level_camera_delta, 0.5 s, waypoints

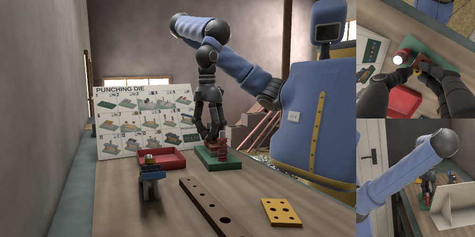R 97 189 836, 0 100 0, 64 0 -77, 10, tips 0 -17 176, 15 16 178, -15 15 177. Camera 281, 0 15 99, 100 3 0

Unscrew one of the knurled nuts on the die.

R499500497499392501490t500520491i500483493m500485494
